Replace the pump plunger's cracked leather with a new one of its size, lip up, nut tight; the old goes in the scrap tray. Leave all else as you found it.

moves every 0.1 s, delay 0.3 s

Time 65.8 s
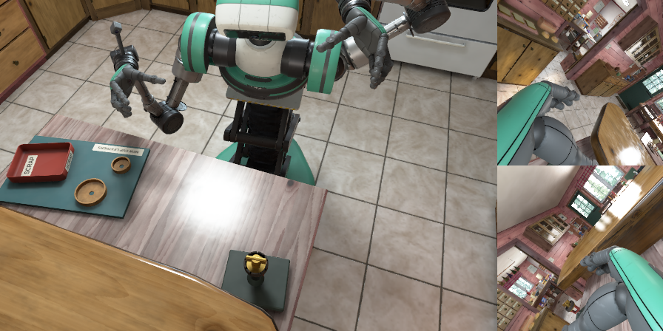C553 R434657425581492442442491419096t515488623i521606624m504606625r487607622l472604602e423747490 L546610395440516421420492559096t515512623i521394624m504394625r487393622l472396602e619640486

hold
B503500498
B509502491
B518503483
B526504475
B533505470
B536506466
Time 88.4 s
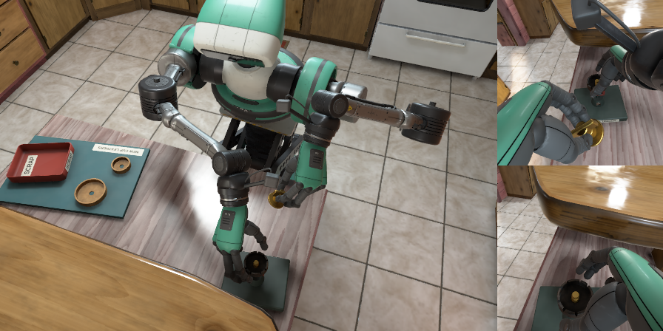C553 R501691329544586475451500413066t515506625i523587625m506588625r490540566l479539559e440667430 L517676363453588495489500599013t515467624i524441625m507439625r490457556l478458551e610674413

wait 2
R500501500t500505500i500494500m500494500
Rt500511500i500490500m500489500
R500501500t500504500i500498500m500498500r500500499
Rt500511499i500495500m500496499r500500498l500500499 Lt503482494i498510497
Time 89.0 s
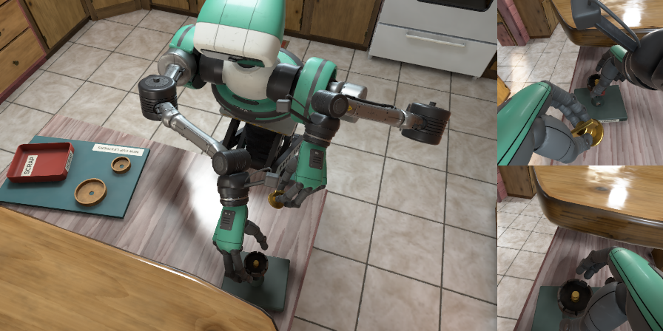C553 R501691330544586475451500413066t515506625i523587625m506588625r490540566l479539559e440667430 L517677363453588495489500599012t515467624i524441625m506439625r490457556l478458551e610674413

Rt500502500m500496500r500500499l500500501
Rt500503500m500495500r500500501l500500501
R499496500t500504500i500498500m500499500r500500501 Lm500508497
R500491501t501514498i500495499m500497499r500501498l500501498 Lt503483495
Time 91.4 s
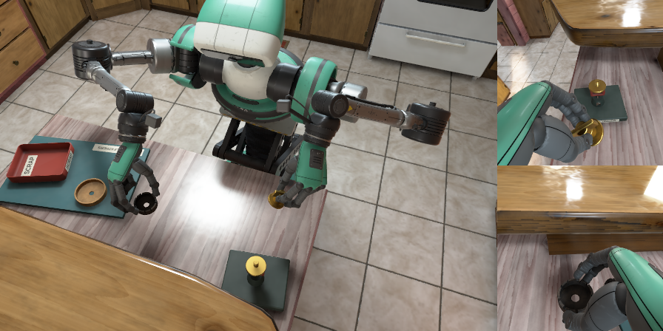C553 R433684366535586464429500430046t515517624i524578626m506578625r490541561l479540555e385666472 L517677363453588495489500599012t515467624i524441625m506439624r490457556l478458551e610674413

R450504527500508501500t501507499i500496500m500497500l500501498 Lt502486496i498508497
R450504527500508501500t501506500m500498500r500501499e490510538 Lt502486495
R451504527501507500500t500505499i500497499r500501501l501500500e494509536 Lm499506498
R451504527501508500500t500504499i500497499r500500502l501499502e496510535
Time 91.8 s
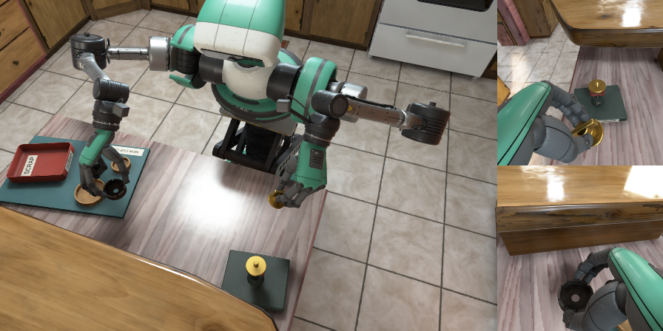C553 R412686378531586460421500438046t515517624i523578625m506578625r490542558l478541553e379671488 L517677363453588495489500599013t515467624i524441625m507439624r490457556l478458551e610674413

R450505527500508500500t500503500i500498500m500499500r500499503e498512533 Lt502484495m499507497
R450504527500508500500t500505500i499497500l500499502e499512531 Lt503482494i498510496m500508496
R450503527500508500500t500509499i499495500m500497499r499500500e501511529
R451503527500508501500r499501498l500501499e502509526 Lt503481494
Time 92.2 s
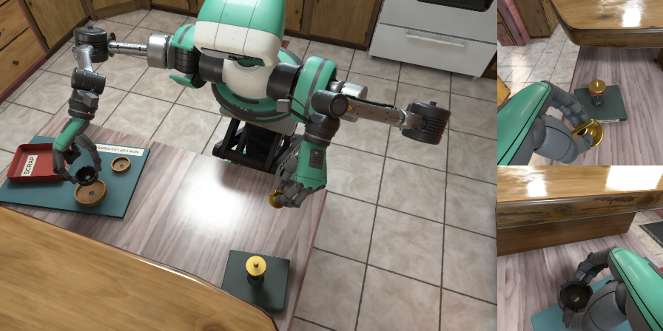C553 R392688389526586457415500448047t515516624i524578625m506578625r490542559l479541553e377676502 L517677363453588495489500599013t515468624i523441625m506439625r490457556l478458551e610674413

R451504527500508501500t501508499e503508525 Lt503480493m500508497
R451506526500508500500t501507499i500496499 Li499511496
R453513525500507500500t501506499
R457521523500505500500t500505499r500500501
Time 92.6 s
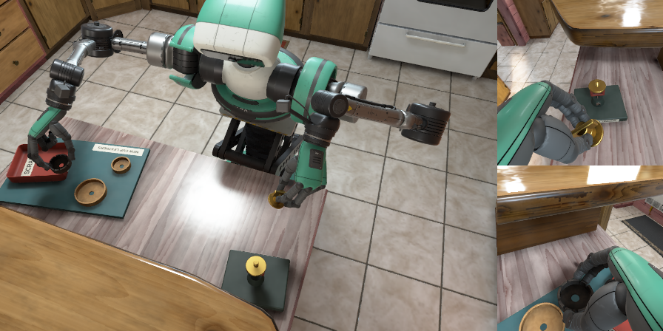C553 R371690400521586454410499457046t515517624i524578626m506578625r490542559l478541554e378680514 L517676363453588495489500599012t515467624i523441625m506439624r490457556l478458551e610674413

R467526518l501499501
R479525512t500508500 Lt502482494i497510497
R490516506t501510499i499495500m500496499r500500499l500500499
R497507502r500501498
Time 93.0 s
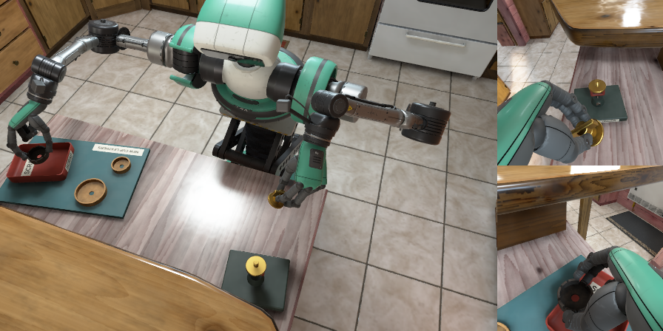C553 R353696410518586453406500465046t515516624i524577625m506578625r490542559l478541553e380684523 L517677363453588495489500599012t515467624i524441625m507439625r490457556l478458551e610674413

Rt501509499l500501498 Lt503483495i499509497m499508497
Rt500507499i500496499m500497499 Lt503484495m499507497
R500501500t500505500i500497500m500498500l501500500 Lt503485495
R500508497501501500500t500504500r500499502l501499502 Lt502486495i498508496
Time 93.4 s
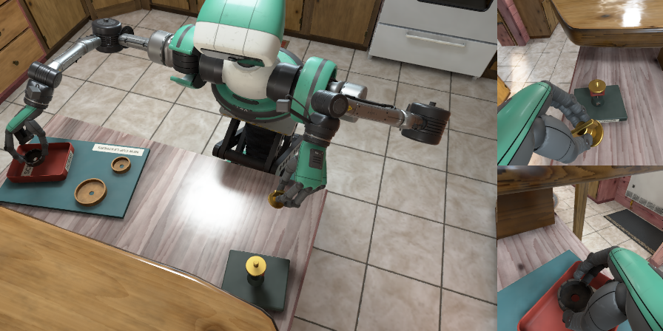C553 R349702412518586453406500465045t516517625i524578626m506578625r490542558l478541552e381684525 L517676363453588495489500599012t515467624i523441625m506439625r490457556l478458551e610674413

R501516495r500499503 Lt502487496i498508497m500506498
R501521496t500504499r500499503l500499502 Li498507497
R501520498t500503499i499498499m500499499r500499502l500499502 Lt502483495i498509497m500507497
R500515500m500499500r500499502l500499502 Lt502482494m500508496
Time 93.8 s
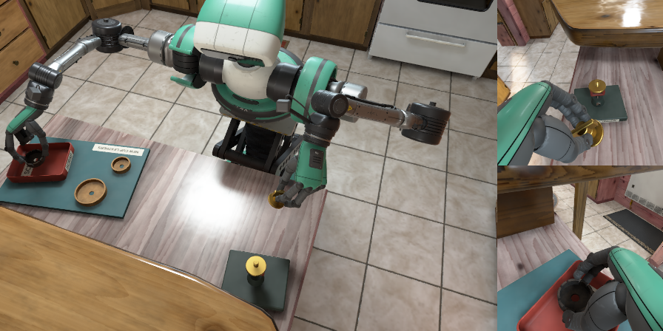C553 R349704411517587453406500466046t515516625i524578626m506578625r490542558l479541553e381685524 L517676363453588495489500599013t515468624i524441625m506439625r490457556l478458551e610674413

R500509501t500505500
R500504501t500509499i500496500m500497500
Rt501514498i500493499m500494498r500501498l501501498
Rm500494499
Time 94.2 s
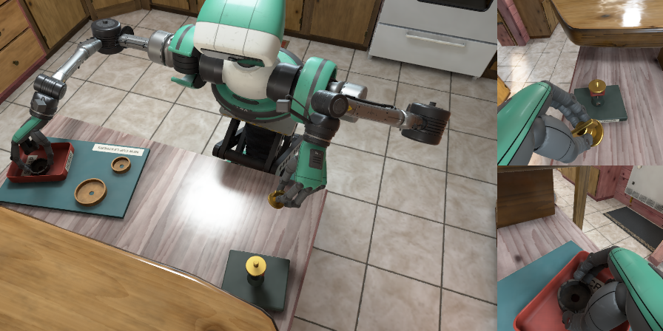C553 R349712410517587453406500466047t515516624i523578625m506578625r490541561l478539556e381685525 L517676363454588495489500599012t515467624i523440625m506439625r490457556l478458551e610674413

Rt500511499m500495499r500500497l501501498
Rt500509499i499495500r500501497l500501498
Rt500508499i499496500m500497499
Rt500504500i500498500m500499500r500500499
